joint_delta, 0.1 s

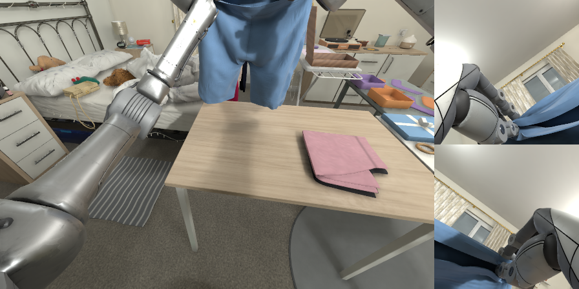R joints 98 44 -51 60 -162 40 -123, 930 -148 1291, 91 0 -42, 42 0 91, 0, tips 17 44 134, 26 53 135, 7 55 134, -11 51 132. L joints 81 24 -18 63 -5 -42 40, 929 181 1291, 91 0 -42, -42 0 -91, 0, tips 17 -39 134, 26 -55 136, 4 -55 137, -11 -51 132. Torso joints 549. Base. Camera 141 14 1256, 75 13 -65, 16 -99 0

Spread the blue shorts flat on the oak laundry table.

R499501500501501500500500t504534482i493479490m499491495r500501500 L499500500501500500499500t505463481i493523488m502515492r500500500 B500500500
